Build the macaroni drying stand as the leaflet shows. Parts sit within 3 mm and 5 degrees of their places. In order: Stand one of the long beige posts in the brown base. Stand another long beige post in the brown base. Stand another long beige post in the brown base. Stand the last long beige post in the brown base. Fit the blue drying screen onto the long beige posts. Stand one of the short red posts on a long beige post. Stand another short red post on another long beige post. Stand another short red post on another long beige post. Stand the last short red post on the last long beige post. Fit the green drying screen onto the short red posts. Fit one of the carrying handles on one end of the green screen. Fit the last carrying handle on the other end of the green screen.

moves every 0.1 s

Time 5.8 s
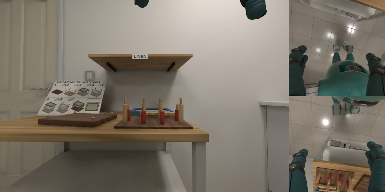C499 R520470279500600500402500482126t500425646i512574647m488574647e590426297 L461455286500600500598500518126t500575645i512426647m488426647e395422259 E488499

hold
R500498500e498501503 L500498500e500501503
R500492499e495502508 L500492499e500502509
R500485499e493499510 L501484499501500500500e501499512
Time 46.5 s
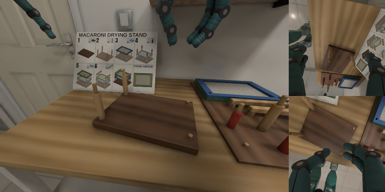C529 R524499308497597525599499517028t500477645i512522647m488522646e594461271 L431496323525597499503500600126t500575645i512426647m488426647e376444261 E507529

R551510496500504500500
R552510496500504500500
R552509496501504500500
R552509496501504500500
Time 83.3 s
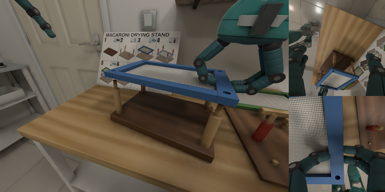C529 R543523300499599511587506451023t500479629i512518631m488519631e608479261 L431496323524597499503500600126t500575645i512426647m488426647e376464266 E507529

R499499501501500499500
R499499501501500498500
hold
R500500500500500499500
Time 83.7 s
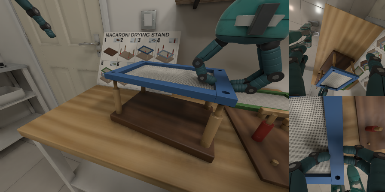C529 R543522301501599511587504451023t500479629i512518631m488519631e607479262 L431496323524597499503500600126t500575645i512426647m488426647e376464266 E507529

hold
hold
R500504499501500501500
R501508499501500502500
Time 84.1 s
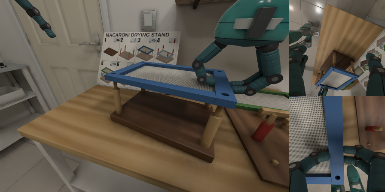C529 R543524300501599512587504451023t500479629i512518631m488519631e607479262 L431496323524597499503500600126t500575645i512426647m488426647e376464266 E507529

R501510500
R500509500
R499509500
R500509500
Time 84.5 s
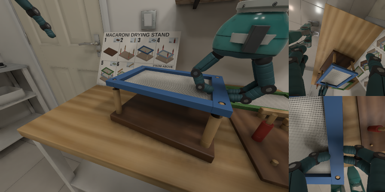C529 R543528300501599512587505451023t500479629i512518631m488519631e608482261 L431496323524597499503500600126t500575645i512426647m488426647e376464266 E507529

R500509500
R500508500
R500505500
hold
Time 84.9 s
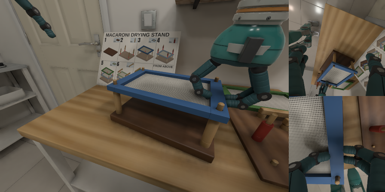C529 R543531301501599512587505451023t500479629i512518631m488519631e608483261 L431496323524597499503500600126t500575645i512426647m488426647e376464266 E507529

hold
R500501500500500500500t500507496i500494498m500494498
Rt500499500i500499500m500499500
Rt500499500i500501500m500501500
Rt500498500i500503500m500503500
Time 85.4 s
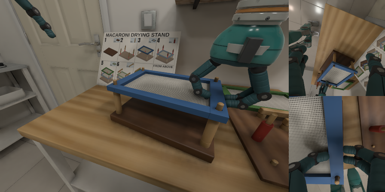C529 R543531301501599512587505452025t500477629i512519631m488519631e608483261 L431496323524597499503500600126t500575645i512426647m488426647e376464266 E507529

Rt500497500i500504500m500504500
Rt500492500i500509500m500508500
Rt500492501
Rt500492502i500505500
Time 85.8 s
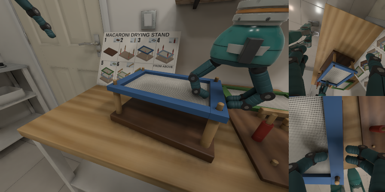C529 R543531301501599512587505452038t500472628i512526631m488526631e608484261 L431496323524597499503500600126t500575645i512426647m488426647e376464266 E507529

hold
R500500500
Ri500500499
Rt500499501
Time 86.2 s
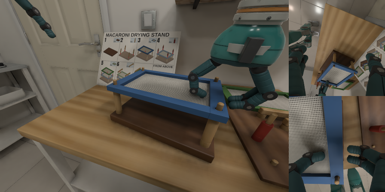C529 R543531300501599512587505452043t500468630i512528630m488528631e608484261 L431496323524597499503500600126t500575645i512426647m488426647e376464266 E507529

hold
Rt500500501
Rt500501501
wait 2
Rt500501500
R500496500t500501500
R500488500t500502500
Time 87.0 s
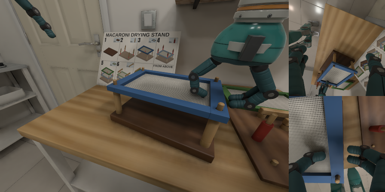C529 R543530300501599512587505451042t500469630i512528630m488528631e608483261 L431496323524597499503500600126t500575645i512426647m488426647e376464266 E507529

R503477498
R508468494
R511465492e510475495
R512467492e511469494
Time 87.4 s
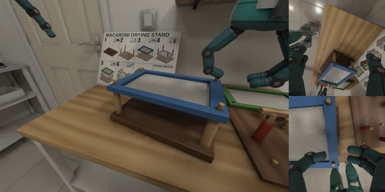C529 R546516298501599512587505452040t500471630i512528630m488528631e610476260 L431495323524597499503500600126t500575645i512426647m488426647e376464266 E507529

R510474493e509475494
R507482494
R504488497
R502495499
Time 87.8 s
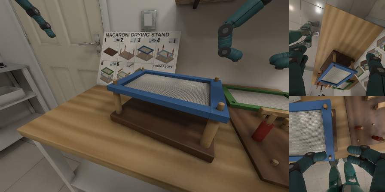C529 R549509296501599512587505451040t500471630i512528630m488528631e614468258 L431495323524597499503500600126t500575645i512426647m488426647e376463266 E507529

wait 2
Ri500500501
Rt500495505i500505506m500505505
Rt500483513i500519514m500519514
Rt500469516i500535516m500536516
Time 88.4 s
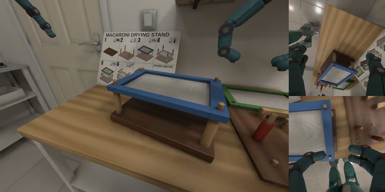C529 R549509296501599512587505451052t500465635i512534637m488534637e614468258 L431495323524597499503500600126t500575645i512426647m488426647e376463266 E507529

Rt500464511i500539510m500539510
hold
Rt500484499i500513499m500513499
Rt500492498
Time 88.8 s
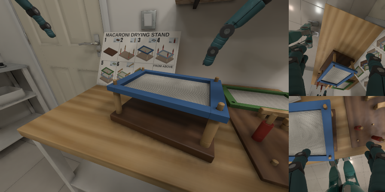C529 R549509296501599512587505451126t500429647i512573647m488573647e614468258 L431495323524597499503500600126t500575645i512426647m488426647e376463266 E507529

hold
Rt500498500 B500500499
Rt500499500 B501503489
B502508472
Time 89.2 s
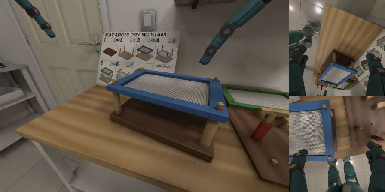C529 R549509296501599512587505451126t500425645i512573647m488574646e614468257 L431495323524597499503500600126t500575645i512426647m488426647e376463267 E507529

B503513456
B503516448
B503515450
B503512460
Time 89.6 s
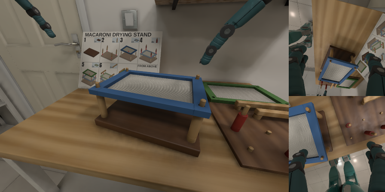C529 R549509296501599512587505451126t500425645i512573647m488574646e614468257 L431496323524597499503500600126t500575645i512426647m488426647e376463266 E507529

B502506478
hold
hold
hold
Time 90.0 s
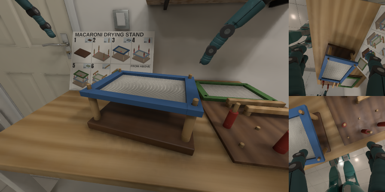C529 R549509296501599512587505451126t500425645i512573647m488574646e614468258 L431495323524597499503500600126t500575645i512426647m488426647e376463266 E507529

hold
hold
hold
hold
Rt500501500i500499500m500499500
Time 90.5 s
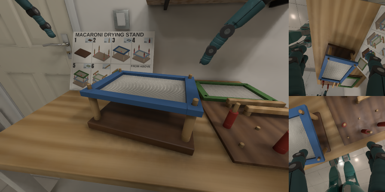C529 R549509296501599512587505451126t500425645i512573647m488574646e614468258 L431495323524597499503500600126t500575645i512426647m488426647e376463266 E507529

R502501499501499500500t500509500i500491500m500490500
R504502499501497500500t500512500i500488500m500488500
R506503498502495499500t500511500i500489500m500489500
R508504498503494499500t500508500i500490500m500489500
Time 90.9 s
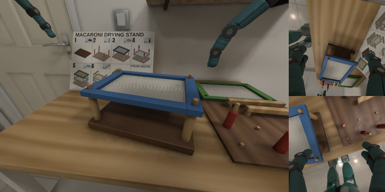C529 R550509295501599513589505454112t500435646i512563647m488564647e615468256 L431495323524597499503500600126t500575645i512426647m488426647e376463266 E507529

R510506497504492499500t500507500i500489500m500489500
R512507496504491499500t500506500i500489500m500489500
R512506496504491500500t500506500i500490500m500489500
R512506497505491499500t500506500i500489500m500489500
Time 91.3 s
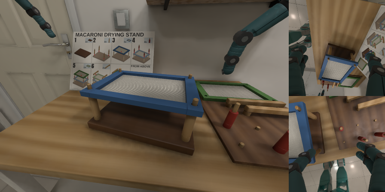C529 R555512294500598519594507467089t500444646i512550647m488550647e621469250 L431495323524597499503500600126t500575645i512426647m488426647e376463266 E507529

R512506497505491499500t500507500i500489500m500489500
R511507496504491499500t500508500i500489500m500488500
R512507496504491499500t500509500i500489500m500488500
R512506497505491499500t500509500i500488500m500488500
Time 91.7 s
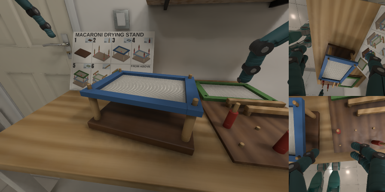C529 R560515292498597526598507481068t500453646i512537647m488537647e626469242 L431495323524597499503500600126t500575645i512426647m488426647e376463266 E507529

R512506496504491499500t500509500i500488500m500488500
R512507496504491499500t500509500i500488500m500489500
R512507496505491499500t500511500i500494500m500494500
R512507497505491499500t500512500i500495500m500495500
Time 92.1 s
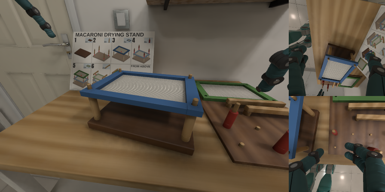C529 R565518291496595532600506496044t500464646i512525647m488524647e631468233 L431495323524597499503500600126t500575645i512426647m488426647e376463266 E507529

R512507497504491499500t500513500
R512507496504491499500t500503499i500495499m500496499
R512507496504491499500t500509497i500491497m500492497
R512508496504491499500t500503500i500500499m500500499
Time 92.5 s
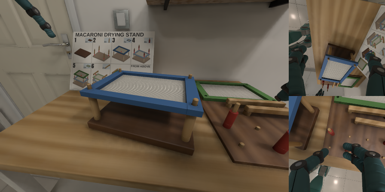C529 R570521289492592537599504510029t500474645i512520646m488520646e634466223 L431495323524597499503500600126t500575645i512426647m488426647e376463266 E507529

R512508496505491499500i500502500m500502500
R512508497505492500500t500500501
R511508497504492500500m500502501
R510508497503493499500
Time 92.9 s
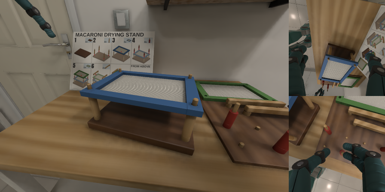C529 R575525288488590542597502523028t500477646i512521646m488521646e636462213 L431495323524597499503500600126t500575645i512426647m488426647e376463266 E507529

R509507497503494499500
R507506498502495499500
R505506499502496499500
R503506499
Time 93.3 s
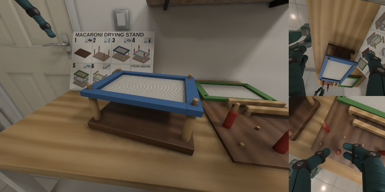C529 R578528287486588544595500531028t500477646i512521646m488522646e637459209 L431495323524597499503500600126t500575645i512426647m488426647e376463266 E507529

R502504499500499500500
hold
hold
hold
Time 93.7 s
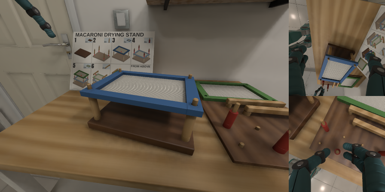C529 R579529287485588544595500532028t500477646i512521646m488522646e637459208 L431495323524597499503500600126t500575645i512426647m488426647e376463266 E507529

R499509499
R498520497
R499528498
R500532499
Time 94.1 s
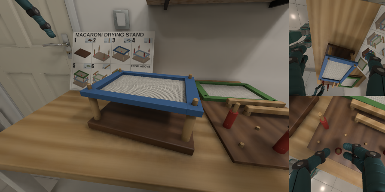C529 R578536286485588544595500532028t500477646i512521646m488522646e637464209 L431495323524597499503500600126t500575645i512426647m488426647e376463266 E507529

R500527500
R500518500
R500509500
hold
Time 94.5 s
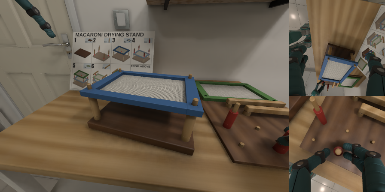C529 R578544286485588544595500532028t500477646i512521646m488522646e637470210 L431495323524597499503500600126t500575645i512426647m488426647e376463266 E507529

hold
Rt500504500i500497500m500496500
Rt500505500i500496500
R500500500t500505500m500496500
Rt500505500i500496500m500495500
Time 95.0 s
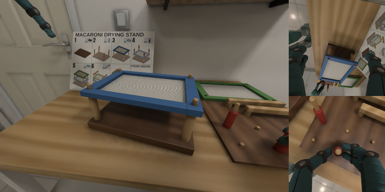C529 R578545286485588544595500532019t500482645i512518646m488518646e637470210 L431495323524597499503500600126t500575645i512426647m488426647e376463266 E507529

Rt500505500i500496500
Rt500505500i500496500m500495500
Rt500501500i500496500m500495500
Rt500502499i500499500m500498500
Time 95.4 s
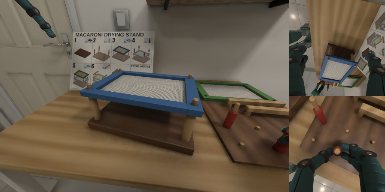C529 R578545286485588544595500532014t500484646i512515647m488515647e637470210 L431495323524597499503500600126t500575645i512426647m488426647e376463266 E507529

R500499500t500505498i500498499m500498499
R499494500
R498487501t500506498i500496499m500496498
R494486503
